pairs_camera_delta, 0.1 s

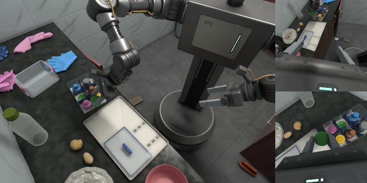R -202 34 856, -64 59 49, -29 -78 56, 46. L 265 20 681, -77 15 62, 53 -39 75, 110. Camera 848, 0 -58 -81

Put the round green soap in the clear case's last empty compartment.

R: position x=-45 y=-30 z=+20 rotation rx=+0.0 ry=+3.4 rz=+5.6 grip=-5 | L: position x=+1 y=+0 z=+0
